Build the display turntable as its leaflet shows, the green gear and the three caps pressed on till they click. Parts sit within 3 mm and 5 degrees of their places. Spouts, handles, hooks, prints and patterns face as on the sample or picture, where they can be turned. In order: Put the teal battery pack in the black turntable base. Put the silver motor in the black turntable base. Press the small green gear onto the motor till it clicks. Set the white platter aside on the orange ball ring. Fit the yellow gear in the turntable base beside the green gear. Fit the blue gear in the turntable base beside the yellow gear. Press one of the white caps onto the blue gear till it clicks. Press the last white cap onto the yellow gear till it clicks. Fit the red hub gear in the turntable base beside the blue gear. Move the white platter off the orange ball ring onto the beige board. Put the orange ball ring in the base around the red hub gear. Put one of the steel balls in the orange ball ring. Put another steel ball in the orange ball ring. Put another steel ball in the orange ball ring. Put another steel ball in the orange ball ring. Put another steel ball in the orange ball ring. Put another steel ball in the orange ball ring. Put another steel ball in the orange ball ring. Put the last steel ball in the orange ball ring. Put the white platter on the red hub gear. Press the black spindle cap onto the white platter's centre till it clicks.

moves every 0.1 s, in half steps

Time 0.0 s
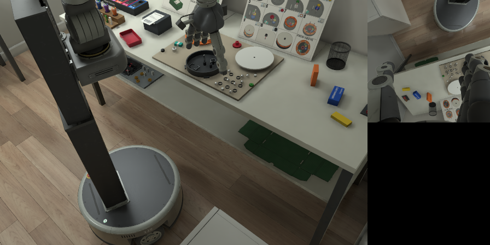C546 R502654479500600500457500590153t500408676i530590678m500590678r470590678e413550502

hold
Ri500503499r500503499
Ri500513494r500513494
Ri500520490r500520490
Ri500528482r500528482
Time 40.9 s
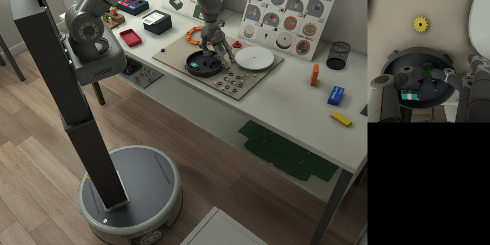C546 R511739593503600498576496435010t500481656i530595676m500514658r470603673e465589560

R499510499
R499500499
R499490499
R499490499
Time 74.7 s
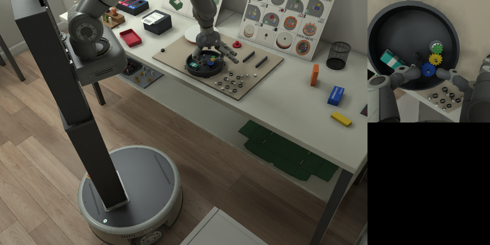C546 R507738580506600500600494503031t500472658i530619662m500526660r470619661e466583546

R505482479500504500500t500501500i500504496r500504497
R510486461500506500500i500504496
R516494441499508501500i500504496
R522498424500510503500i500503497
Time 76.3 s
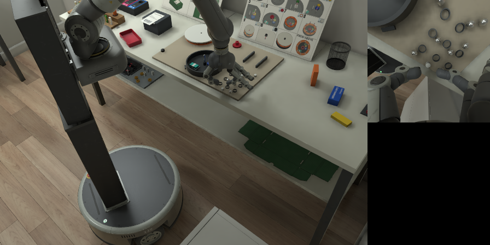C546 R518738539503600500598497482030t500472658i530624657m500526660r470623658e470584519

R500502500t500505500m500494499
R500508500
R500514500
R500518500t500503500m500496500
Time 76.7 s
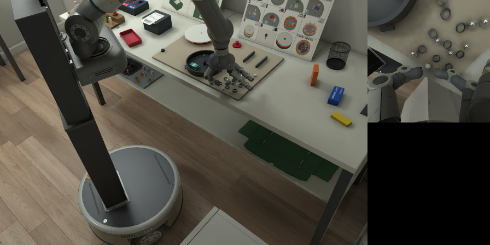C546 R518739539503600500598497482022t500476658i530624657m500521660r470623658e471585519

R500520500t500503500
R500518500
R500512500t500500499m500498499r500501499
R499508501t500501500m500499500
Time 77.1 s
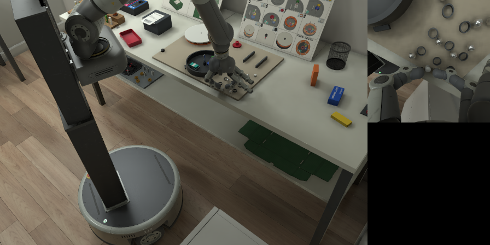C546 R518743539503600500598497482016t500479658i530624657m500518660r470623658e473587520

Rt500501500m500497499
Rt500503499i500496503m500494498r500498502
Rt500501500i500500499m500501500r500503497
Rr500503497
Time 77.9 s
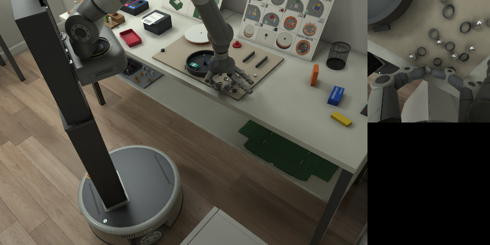C546 R518744539503600500598497482009t500482658i530625657m500515660r470622659e473588520

Rt500504500m500495500
Rt500504500m500495500
Rt500500499i500500501m500498498r500502498
Rt500502498i500497503m500495496r500499500
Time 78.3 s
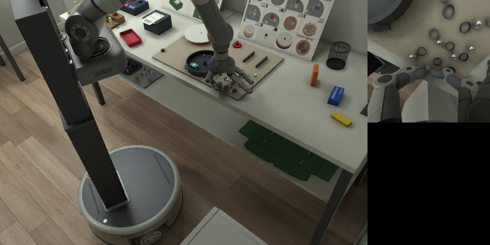C546 R518744539503600500598497482006t500484658i530625656m500513661r470622660e473588520

Rt500504497i500493506m500491494r500496504
R500496500t500505497i500493506r500493505
R500488500t500506497i500492506m500490495r500493505
R498474507i500492506r500492506
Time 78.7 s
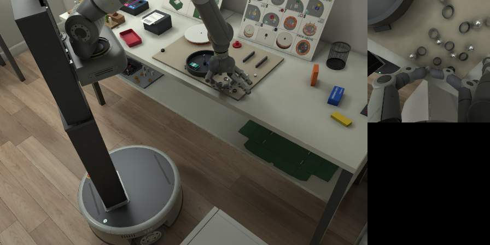C546 R518743539503600500598497482006t500484658i530618663m500513660r470614666e473587520

R494458520i500492506r500492505
R489450541i500492505r500492505
R484454559500502503500i500492505r500496502
R481468576i500492505r500495503
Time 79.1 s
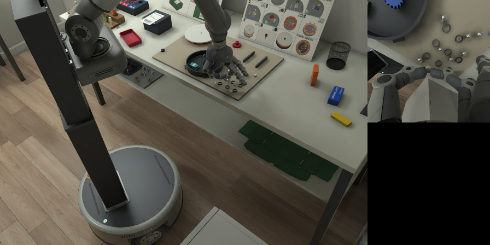C546 R516734545503600500598497482006t500484658i530609669m500512660r470606671e467580524

R478482587i500492505r500495503e490492542
R475494593500500503500i500492505r500494503e496500545
R476498591
R478502584500500503500
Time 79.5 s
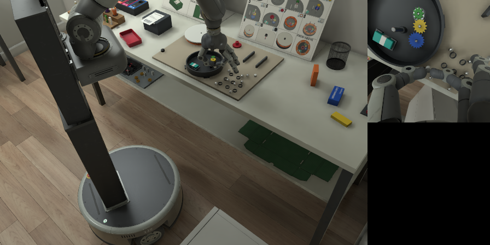C546 R511731567501600500598499481006t500484658i530599675m500512660r470599675e466579535

R481508573i500499500r500497501
R486510555501500501500
R491508534r500497501
R497504517t500507496i500498501r500498501
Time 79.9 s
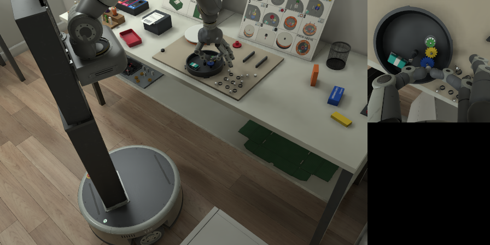C546 R507732580500600499598500481006t500484658i530598675m500512660r470596676e466581543

R498502507
hold
hold
hold
R500502497
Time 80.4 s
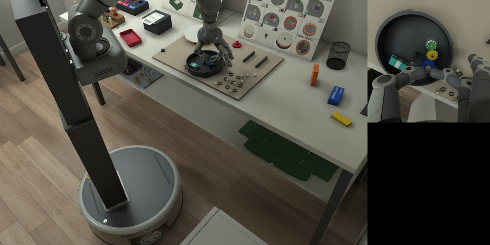C546 R507733580500600500598500481006t500484658i530596676m500512660r470595676e466582543

R500504497
R499508499
R500508500
R500510500
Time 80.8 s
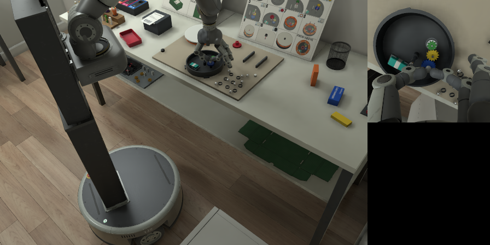C546 R507734580500600500598500481006t500484658i530596676m500512660r470595676e466583544

R500510500
R500506500
hold
hold
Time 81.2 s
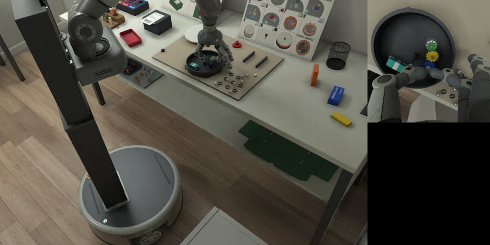C546 R507735580500600500598500481006t500484658i530596676m500513660r470595676e467583544

R500506500t500510494i500502499m500485492r500503499
R500512500t500515490m500478486
R499518499i500500499m500477485r500501499
R499526499i500499500r500499500
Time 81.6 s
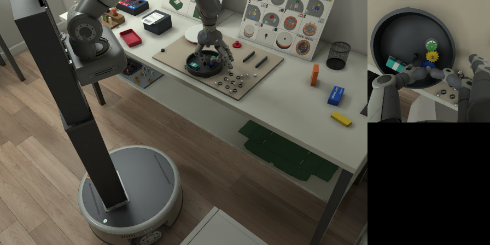C546 R507736580500600500598500481006t500484658i530597676m500513660r470598675e467584544

R499530499t500515491m500476485
R499530499t500515492i500499500r500498501
R499530499
R499528499t500513494m500478489
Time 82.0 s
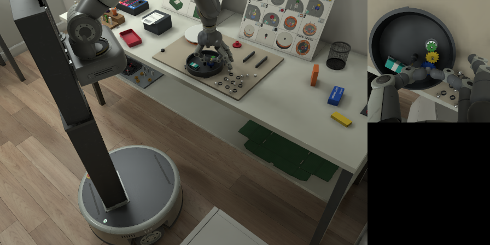C546 R507737580501600500598499481006t500484656i530595676m500513658r470595676e468584545

R499520499t500511496i500502499m500481492r500501499
R499510499t500509497i500505498m500485494r500504498
R499500499t500507498i500508497m500488496r500508496
R499494499t500505499i500509496m500492497r500510495
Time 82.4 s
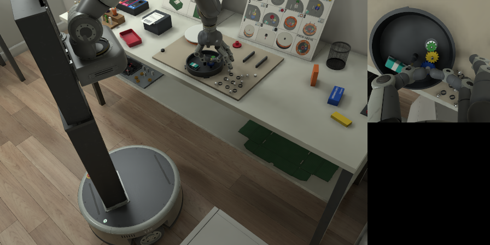C546 R507736580500600500598500481005t500484657i530598675m500512659r470597675e467584544

R499492499i500509495r500510495
Ri500507496m500492496r500508495
Rt500504498i500506496m500494497r500506496
Ri500506496m500495498r500506496
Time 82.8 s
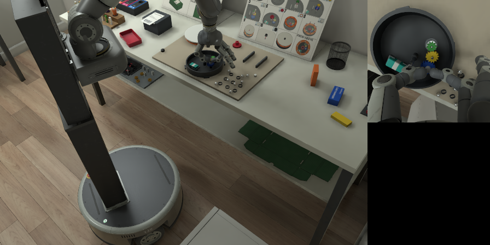C546 R507736580500600500598500481005t500484658i530608670m500512660r470608669e467583544

Rt500503498m500496498r500504498
Rt500501499i500499500m500499499r500499501
Rt500499500i500496502m500501500r500496503
Rt500498500m500503500
Rt500496499m500504500
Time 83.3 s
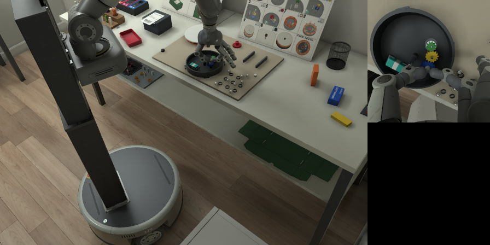C546 R507735580500600500598500481006t500483659i530608669m500512660r470609669e467583544

Rt500495499m500505500
Ri500500501
Rt500498499i500504498r500503497
Ri500509494r500509493
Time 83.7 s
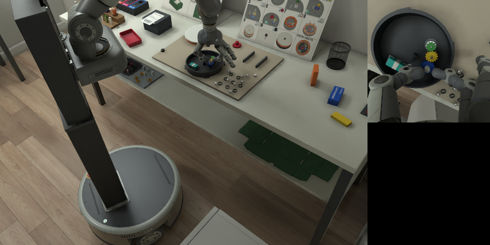C546 R507735580500600500598500481015t500479658i530609669m500517660r470609669e467583544

Rt500501500i500512491m500501500r500512491
Ri500511491r500511492
Ri500508494r500508494
Ri500505496r500505496
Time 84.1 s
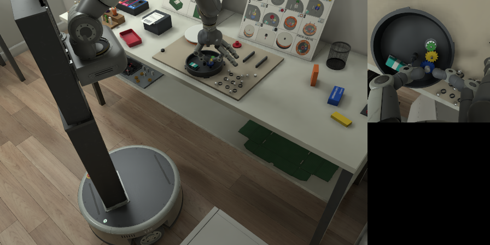C546 R507735580500600500598500481015t500479658i530620660m500518660r470620661e467583544

Rm500501500
R500492500i500501499r500501499
R501484499500502500500t500499500r500501499
R513478493500504500500
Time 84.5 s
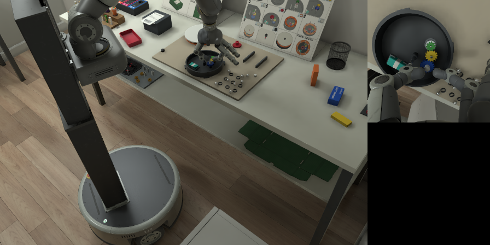C546 R507733580500600500598500480016t500480658i530624657m500519660r470624658e466582544

R529478487500506500500
R549486479500510500500
R567494472501514499500
R580500465500518497500e528526474
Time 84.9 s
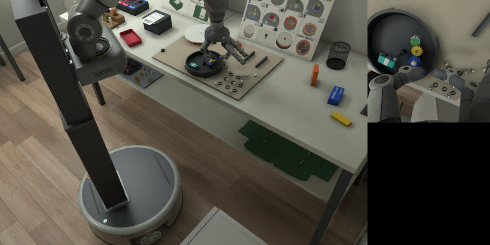C546 R517730576501600500596499473017t500479658i530624657m500519660r470625657e468583540

R587500461499520499500
R592500460499520499500
R592502463500520497500
R592508463500520497500
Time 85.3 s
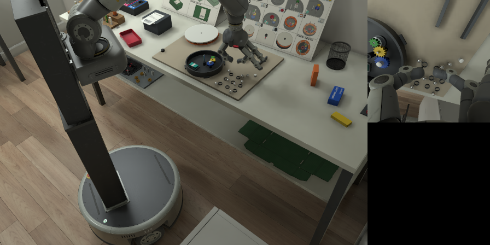C546 R537730567501600499591499458017t500479658i530624657m500519660r470625657e475591535

R589514463500520497500
R577526465497518497500
R563532473497514497500
R543528484500508497500
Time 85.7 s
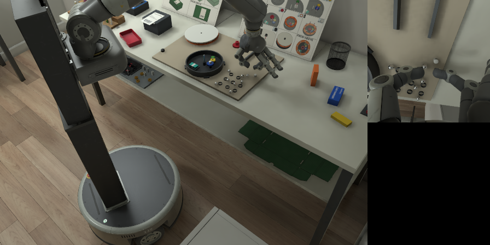C546 R554735560502600498585497447017t500479658i530624657m500519660r470625657e481604535

R526518489500506497500
R511508495
hold
hold
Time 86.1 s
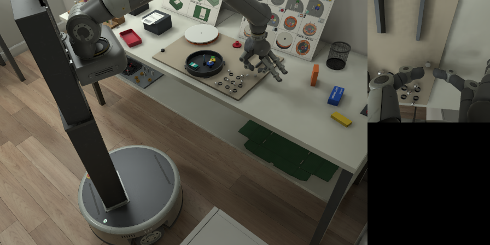C546 R558738559503600498583497444017t500479658i530624657m500519660r470625657e483608534

hold
R500510500
R500520500
R500524500
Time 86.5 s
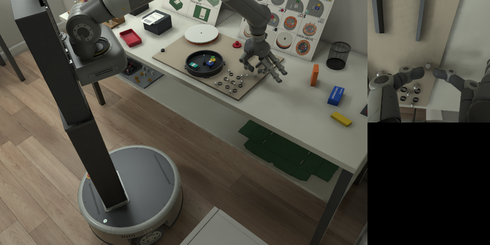C546 R558740559503600498583496445017t500479658i530624657m500519660r470625657e483609535

R500522500
R500516500
R500510500
hold
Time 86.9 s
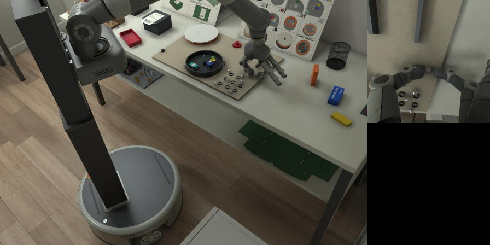C546 R558744559503600498583496444017t500479658i530624657m500519660r470625657e484611535

hold
hold
Rt500506500m500495500
hold
Rm500495500
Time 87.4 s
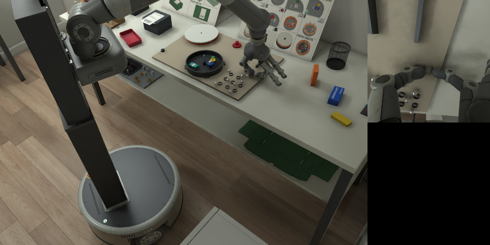C546 R558744559503600498583496445013t500481658i530624657m500517660r470625657e484611535

Rt500504500m500495500
Rt500503500m500495500
Rt500499499m500499499
Rt500501498i500498502m500496497r500498502
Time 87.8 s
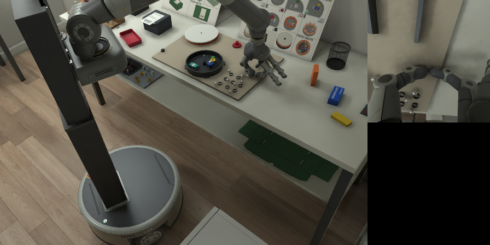C546 R558744559503600498583496445006t500484659i530624657m500513661r470625657e484611535

Rt500503497i500493506m500492495r500493506
Rt500505497m500491495
Ri500492506r500493506
R500496500t500507496i500492506m500490495r500492506
